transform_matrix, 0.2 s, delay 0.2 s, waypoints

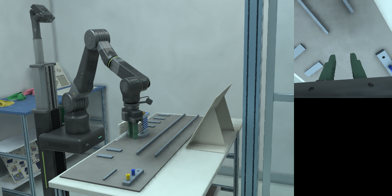R 561 -262 127, 0 1 -100, 83 -56 -1, 29. Base. Camera 1189 -1470 585, -41 89 -21, 91 41 -4
matrix: 0.559 0.829 -0.003 0.561 0.829 -0.559 0.007 -0.262 0.004 -0.007 -1.000 0.127; gripper: 0.029
base: 0.000 0.000 0.000

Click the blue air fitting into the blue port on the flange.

matrix: 0.558 0.830 0.003 0.603 0.830 -0.558 0.000 -0.355 0.001 0.003 -1.000 0.104
base: 0.000 -0.001 0.001
